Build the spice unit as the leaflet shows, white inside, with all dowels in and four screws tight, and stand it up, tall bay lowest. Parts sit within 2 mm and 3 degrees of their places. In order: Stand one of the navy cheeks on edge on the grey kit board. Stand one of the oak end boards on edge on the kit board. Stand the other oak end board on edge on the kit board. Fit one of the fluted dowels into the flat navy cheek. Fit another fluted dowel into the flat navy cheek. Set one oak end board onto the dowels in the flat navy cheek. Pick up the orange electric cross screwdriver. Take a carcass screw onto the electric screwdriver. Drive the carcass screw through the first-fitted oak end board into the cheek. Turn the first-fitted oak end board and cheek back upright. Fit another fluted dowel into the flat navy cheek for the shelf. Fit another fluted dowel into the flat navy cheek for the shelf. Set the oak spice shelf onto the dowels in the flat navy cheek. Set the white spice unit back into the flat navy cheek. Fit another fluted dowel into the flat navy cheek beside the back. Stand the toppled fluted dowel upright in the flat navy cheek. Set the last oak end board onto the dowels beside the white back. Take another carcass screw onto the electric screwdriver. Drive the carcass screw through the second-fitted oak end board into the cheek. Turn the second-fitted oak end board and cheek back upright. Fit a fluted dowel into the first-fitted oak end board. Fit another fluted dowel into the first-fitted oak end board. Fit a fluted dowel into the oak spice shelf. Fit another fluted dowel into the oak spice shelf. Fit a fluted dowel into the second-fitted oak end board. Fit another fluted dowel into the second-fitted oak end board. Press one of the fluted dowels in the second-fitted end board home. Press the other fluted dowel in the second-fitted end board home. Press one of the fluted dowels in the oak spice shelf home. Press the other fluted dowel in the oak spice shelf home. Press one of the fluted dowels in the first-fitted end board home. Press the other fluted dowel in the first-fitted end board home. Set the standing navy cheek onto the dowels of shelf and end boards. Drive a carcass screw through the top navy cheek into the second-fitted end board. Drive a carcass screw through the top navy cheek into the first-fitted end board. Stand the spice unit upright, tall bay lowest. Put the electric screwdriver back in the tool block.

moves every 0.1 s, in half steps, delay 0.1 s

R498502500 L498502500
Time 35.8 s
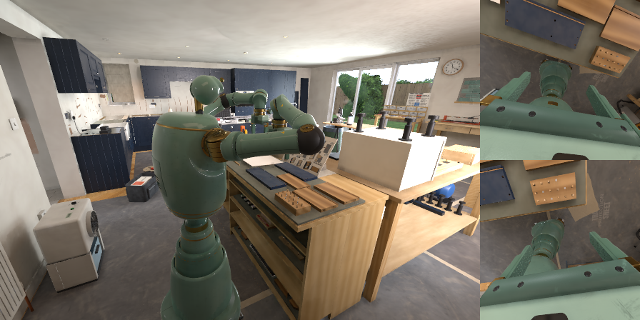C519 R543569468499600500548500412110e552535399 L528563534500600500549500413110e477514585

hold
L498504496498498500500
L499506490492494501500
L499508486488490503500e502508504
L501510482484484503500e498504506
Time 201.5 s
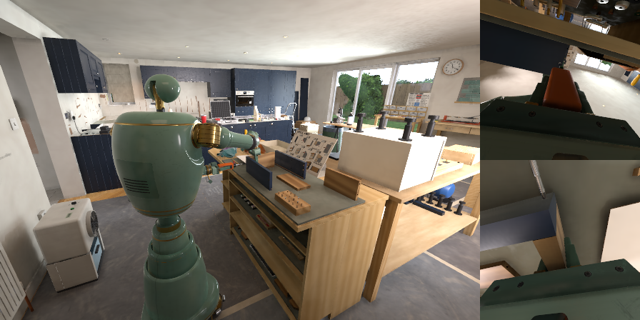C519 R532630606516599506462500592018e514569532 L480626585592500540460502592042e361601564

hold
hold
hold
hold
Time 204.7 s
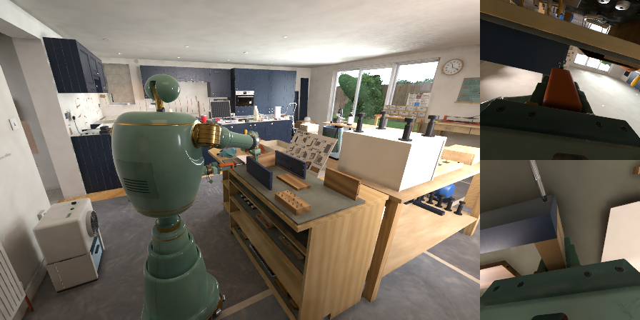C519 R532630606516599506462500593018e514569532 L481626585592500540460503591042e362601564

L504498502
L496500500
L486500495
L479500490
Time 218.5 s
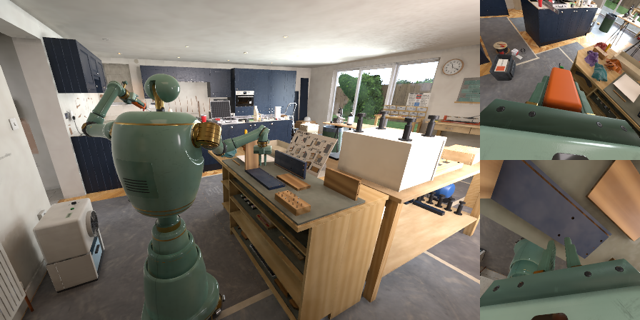C519 R538616559503600497596496472019e469582544 L321520629525549583595502470042e281551547

R500518498502502502500
hold
hold
hold
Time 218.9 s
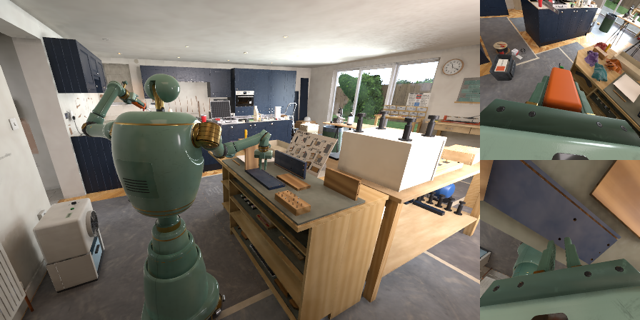C519 R539623559500600500595500469019e470584542 L321520629525549583595502470042e281551547

B501501498
B503502492
B506505484
B510509475
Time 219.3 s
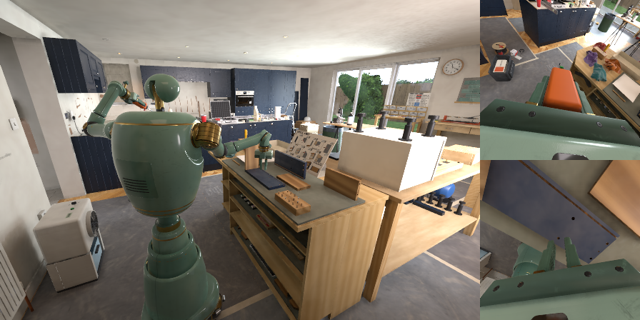C519 R540622557500600500595500468019e471584542 L323520631527549583595502468042e282551549

B514512466
B517514458
B520516451
B523518445
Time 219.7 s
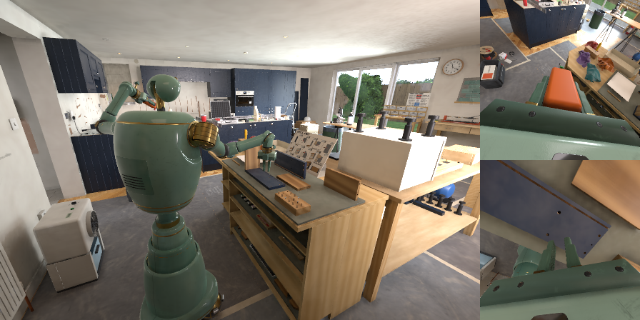C519 R544622550500600500590500457019e474584542 L337520647536549579591502458042e287551568

B525520439
B527521434
B529522431
B530523429
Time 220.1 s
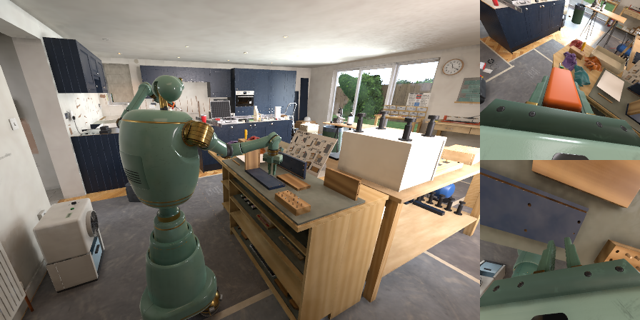C519 R551622535500600500581500441019e480584541 L366520670550549571581502441042e301551601

B529523429
B529523429
B529522432
B529522432
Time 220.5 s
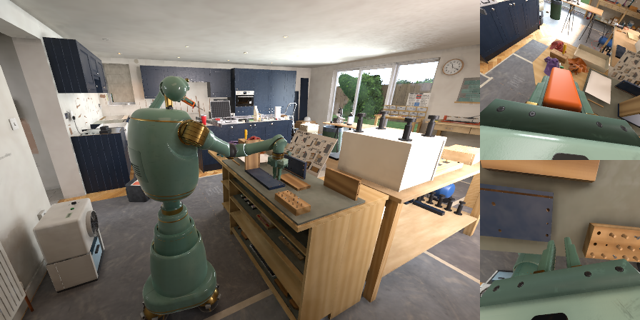C519 R554622518500600500566500425019e486584539 L403520689564549559566502425042e324551635

B526520438
B524519442
B521517449
B518515455
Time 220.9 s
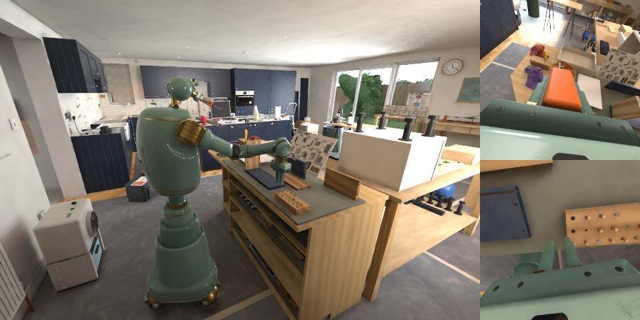C519 R555623502500600500551500414019e492584536 L438520699574549546551502414042e351551662

B515512463
B511509472
B508507480
B504504490
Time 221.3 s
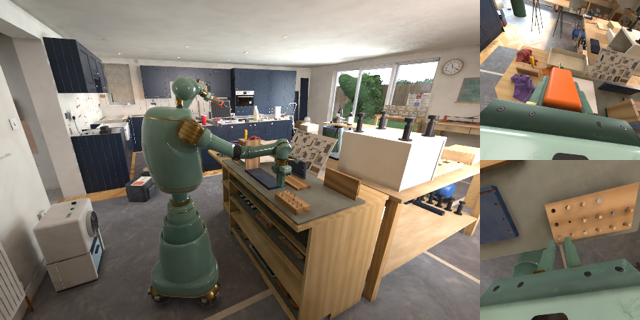C519 R554623494500600500542500409019e495584533 L458520702578550538542502409042e370551675

hold
hold
hold
hold
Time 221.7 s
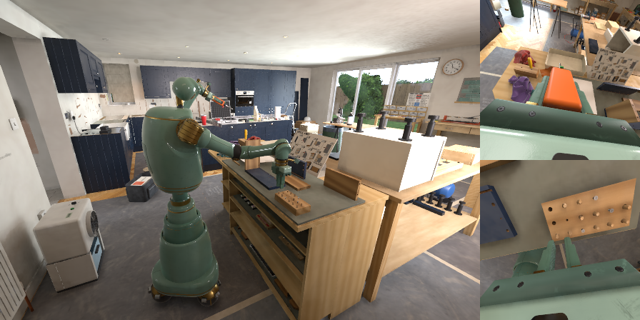C519 R553622493500600500541500409019e495584533 L459520702579549537541503409042e373551677

hold
hold
hold
hold
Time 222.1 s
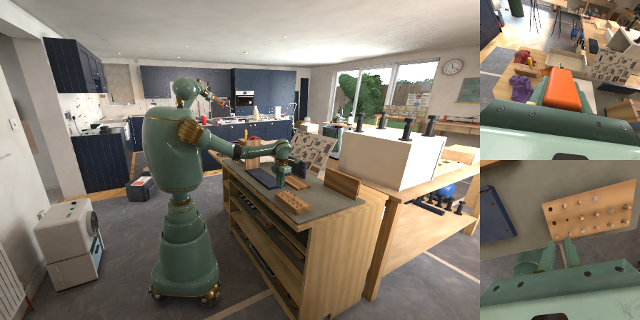C519 R553623493500600500541500409019e495584533 L459520702579549537541502409042e373551677

hold
R498508500
R498518502 L498500498
R498530506
R498538506
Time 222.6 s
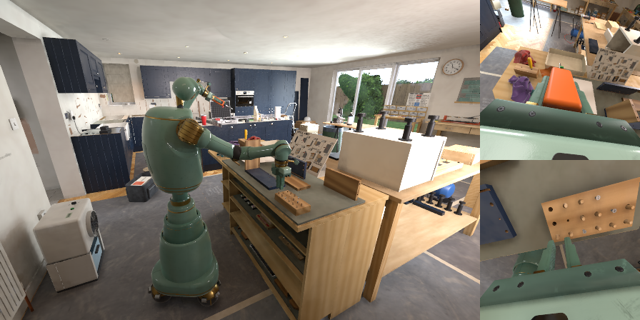C519 R553625493500600500541500409019e494585533 L459520702579549537541502409042e373551677

R498538504
R498536504
R498528502
R498518500
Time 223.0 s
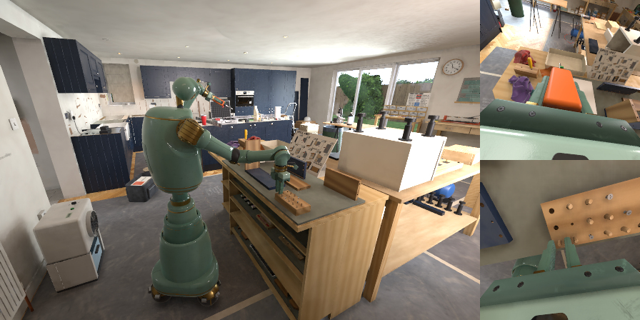C519 R553632495500600500541500409019e492589532 L459520702579549537541502409042e373551677

hold
R500504498500500500481
hold
hold
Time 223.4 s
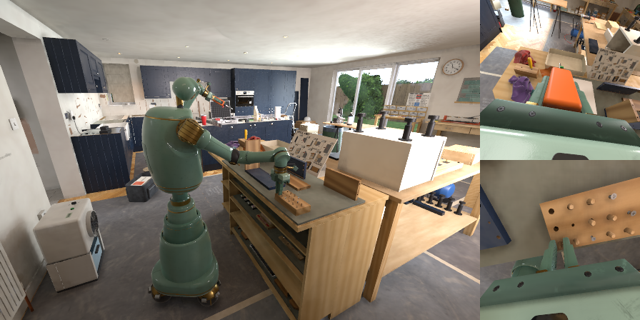C519 R553633494500600500541500409007e491590531 L459520702579549537541502409042e373551677

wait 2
R498496500
R498484500
R500466506
R499450516
